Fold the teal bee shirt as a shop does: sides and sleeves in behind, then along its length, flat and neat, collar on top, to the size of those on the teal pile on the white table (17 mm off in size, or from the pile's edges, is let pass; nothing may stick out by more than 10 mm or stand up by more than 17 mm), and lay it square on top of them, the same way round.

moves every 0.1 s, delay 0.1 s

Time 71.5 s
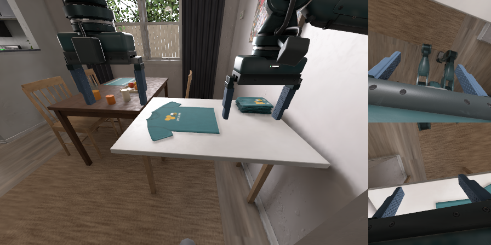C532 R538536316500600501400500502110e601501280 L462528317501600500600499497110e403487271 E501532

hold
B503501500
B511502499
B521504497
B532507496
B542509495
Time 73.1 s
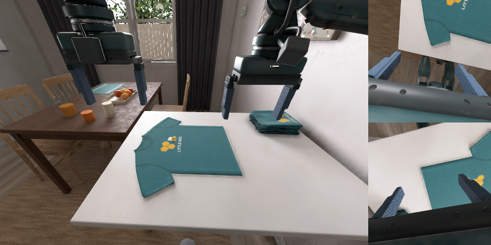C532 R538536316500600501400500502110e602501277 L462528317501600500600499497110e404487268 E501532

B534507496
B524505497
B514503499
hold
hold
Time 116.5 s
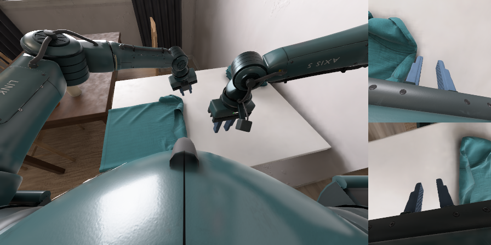C554 R532591310498600499403498478028e602511295 L503604374518594529595476521028e435532315 E500554

R511491501 L500480499501499500500e498485499
R508494501500500499500 L500486499
R504497501500500499500 L500493499
L500498500
R500500500 L500500500
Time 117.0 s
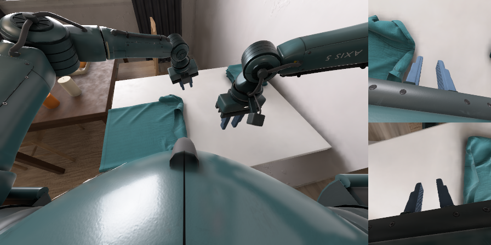C554 R535587311500600500403500478028e605510292 L503597374517594530594475522028e434527315 E500554

hold
R500500500500500500503 L500500500500501500500
R500500500500502500500 L494499499500503501500
R500500501500504500508 L487498498499504502500
R499500501500506500500 L479496496499507504500
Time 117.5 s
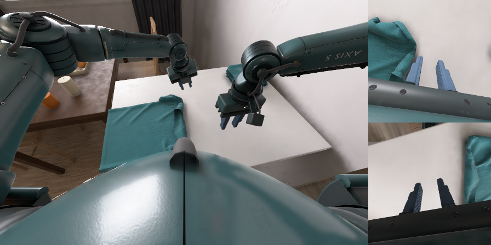C554 R535587311500600500402500481036e605510292 L501597373517594529596477518028e432527314 E500554

R498500501500507500506 L473495495499510505500
R497501502500508500500 L469494494498511505500
R495501502500509500507 L468494493498512506503e478492494
R494501503500510500500 L468494493498512506500e478492493
R494501503500510500506 L468495494498512506500e480493493
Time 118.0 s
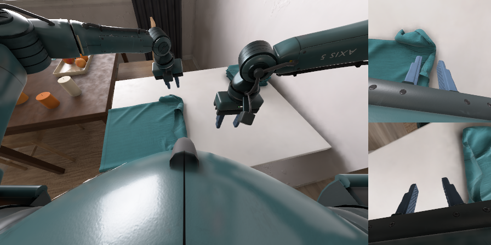C554 R534588311500600500400500495049e604510293 L486594370513596524599486500031e422525312 E500554

R493501504500510499500 L468495494498512506500e481495493
R492501504501510499506 L469495494498512506500
R491501504501510500500 L470496494498512506500
R490502505500509500507e489496506 L471496494498513506503
R490502505500509500500 L472496494498513506500
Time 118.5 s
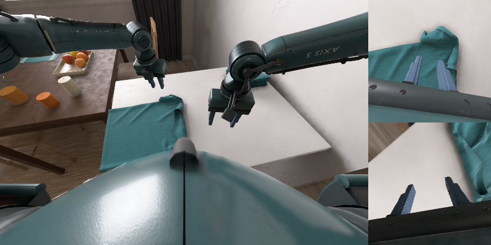C554 R529588314500600500401500514065e599509297 L469592367508598519597497477031e411522308 E500554

R489502505500510500506 L472497494498512507500
R489502505500510500500 L473498495498512507500
R489502506500510500506 L474498495498512506500
R488502506500509500500 L475499494498512506500e488496492
R488502506500510500503 L476500494498512505500e490495493
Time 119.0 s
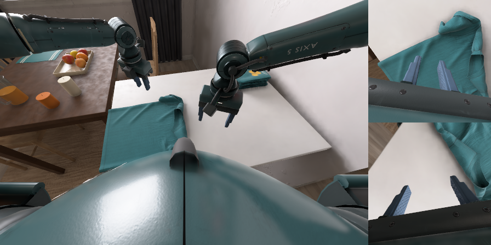C554 R523590317500600500406500534080e591508301 L453590363499599514588507453034e402521303 E500554

R486503506500512500500 L477500495498513504500
R484503507500513500504 L477500495498513502500
R481503508501513500500 L477500495498512501500
R477504509501514500504 L478501495497512500500
R474506510500514500500 L478501495497512500500
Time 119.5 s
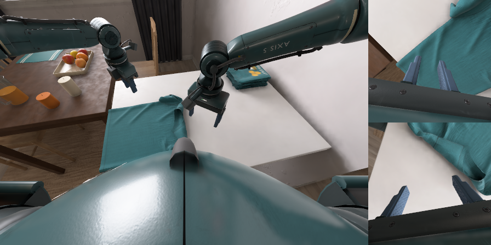C554 R514591320500600500415500553091e584508305 L441590361498599511575509435034e396521298 E500554

R473506511500514500504 L478501495498512500500
R472506511501514500500e470502508 L479501495498513501500
R470507511501514500503e469502507 L481501495498513501500
R469508512500514500500 L481502496497512500500
R469508512500513501504 L481502496497512500500
